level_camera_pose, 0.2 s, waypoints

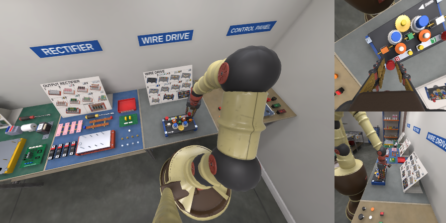R 182 782 447, 0 100 0, -97 0 24, 34. Base. Camera 1730, 0 86 51, 100 0 0
R546695362500600500403500524034 B500500500

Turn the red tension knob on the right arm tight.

R546695362500600500403500524018
